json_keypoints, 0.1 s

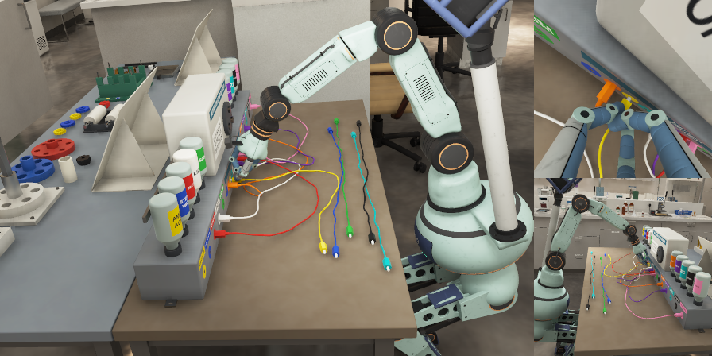R 578 -53 60, 49 -13 -86, -5 -99 12, 6, tips 0 -6 145, -11 -6 127, -7 12 148. Base. Camera 560 1313 767, -4 -88 -47, -99 9 -9
{"arm": {"points": [518.7, -37.9, 163.2, 578.2, -40.5, 58.2, 577.0, -65.9, 61.3], "thumb": [0.0, -6.1, 145.4], "index": [-10.9, -5.9, 126.7], "middle": [-6.5, 12.4, 148.5]}, "base": [0.0, 0.0, 0.000]}

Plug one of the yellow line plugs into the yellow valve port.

{"arm": {"points": [523.3, -41.5, 164.0, 581.4, -45.3, 58.6, 580.8, -65.1, 60.9], "thumb": [0.0, 5.5, 138.3], "index": [-9.8, -5.5, 127.6], "middle": [3.2, -2.4, 141.0]}, "base": [0.1, 0.0, 0.000]}
